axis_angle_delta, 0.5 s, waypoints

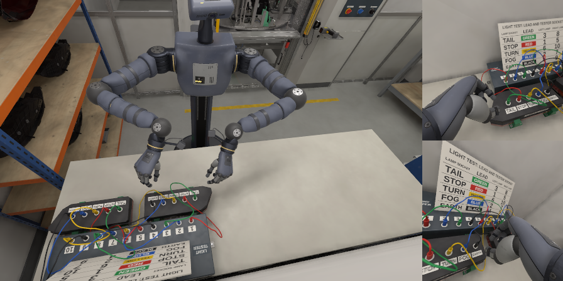R 631 -235 203, 22 -1 -97, 81 -56 19, 6, tips 15 32 124, 15 62 125, 7 44 74, -10 41 67, -21 39 60. L 617 -9 182, 10 -54 -84, -99 -15 -2, 6, tips 15 -32 125, 16 -62 126, 6 -43 71, -10 -40 62, -22 -39 57. Base. Camera 966 -74 908, -60 10 -79, 8 99 6

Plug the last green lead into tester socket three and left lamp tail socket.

right position: -7.3 -0.3 2.4; rotation: 0.18 0.26 0.95 13.6; gripper: 0.6; thumb: 0.0 -0.1 0.0; index: 0.0 0.0 0.0; middle: 0.0 0.0 -0.1; ring: 0.0 0.0 -0.1; little: 0.0 0.0 0.0
left position: -6.8 9.1 4.5; rotation: 0.92 0.13 -0.37 9.6; gripper: 0.6; thumb: 0.0 0.0 0.0; index: -0.1 0.0 0.0; middle: 0.0 0.0 0.3; ring: 0.0 0.0 0.4; little: 0.0 0.0 0.3
base: 0.0 0.0 0.0
